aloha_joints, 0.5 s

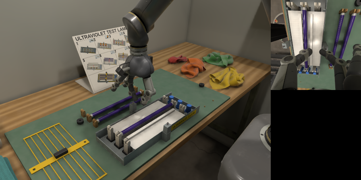R joints 1 25 -1 112 -13 54 -14, 542 -14 132, -5 1 -100, 100 -6 -6, 22, tips 0 -24 176, 30 119 161, 0 22 178, -30 117 163. Torso joints 800. Base. Camera 82 494 565, 60 -63 -50, -72 -69 1
[0.019, 0.443, -0.017, 1.948, -0.228, 0.940, -0.243, 0.15, 0.000, -0.024, 0.176, 0.030, 0.119, 0.161, 0.000, 0.022, 0.178, -0.030, 0.117, 0.163, 0.800, 0.000, 0.000, 0.000]

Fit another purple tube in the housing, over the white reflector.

[0.000, 0.767, -0.020, 1.395, -0.345, 1.328, -0.347, 0.15, 0.000, -0.025, 0.176, 0.030, 0.124, 0.157, 0.000, 0.022, 0.178, -0.030, 0.124, 0.157, 0.800, 0.000, 0.000, 0.000]
